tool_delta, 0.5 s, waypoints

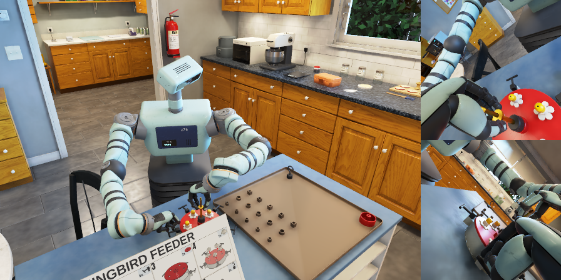R -132 711 739, 35 91 24, 75 -42 51, 0, tips 18 37 68, 15 40 104, 5 37 63. L -42 637 767, 0 100 0, 91 0 -41, 13, tips 13 -22 104, 21 -48 106, 6 -46 105. Base. Camera 752, 0 45 89, 100 1 0

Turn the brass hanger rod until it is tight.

R500500500t501500500i500501501m500500500 L500500500500500500520t500507500i500488500m500486501 B500500500
